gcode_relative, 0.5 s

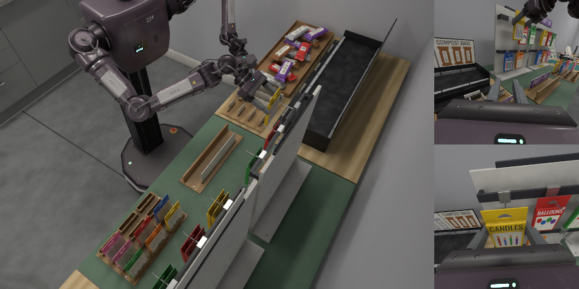R 697 111 353, 89 16 -43, 18 -98 0, 76. L 434 326 179, 87 -50 -6, -50 -87 0, 26. Base. Camera 1084 -567 1153, -41 42 -81, 72 69 0

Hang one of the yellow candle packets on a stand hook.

T1 G91 G1 X20.1 Y3.4 Z-12.3 A0.0 B0.0 C0.0 S73.4
